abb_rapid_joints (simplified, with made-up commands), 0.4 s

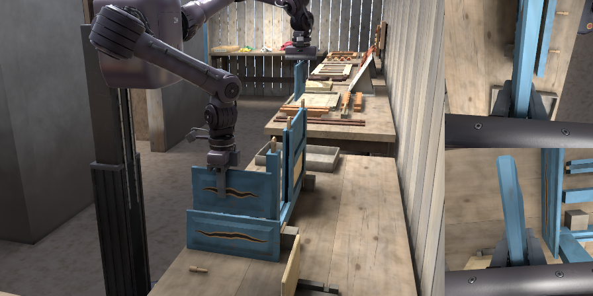R joints 96 61 -124 114 -62 -9 -39, 389 -277 240, 0 0 -100, 0 100 0, 18. L joints 134 49 -138 97 -74 25 40, 499 331 448, 0 0 -100, -100 0 0, 18. Torso joints 874. Base. Camera 725 -1276 692, -30 90 -30, 95 31 -3
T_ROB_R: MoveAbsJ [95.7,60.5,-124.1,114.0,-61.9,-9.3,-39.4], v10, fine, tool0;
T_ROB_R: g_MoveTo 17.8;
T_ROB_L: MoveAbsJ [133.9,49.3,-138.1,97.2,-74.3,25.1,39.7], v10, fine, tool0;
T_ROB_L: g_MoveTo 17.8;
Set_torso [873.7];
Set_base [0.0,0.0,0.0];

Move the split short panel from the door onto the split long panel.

T_ROB_R: MoveAbsJ [86.7,50.9,-125.3,109.7,-58.0,-17.1,-33.9], v200, fine, tool0;
T_ROB_R: g_MoveTo 0.0;
T_ROB_L: MoveAbsJ [134.0,49.3,-138.0,97.2,-74.4,25.1,39.7], v10, fine, tool0;
T_ROB_L: g_MoveTo 0.2;
Set_base [0.0,0.1,0.0];
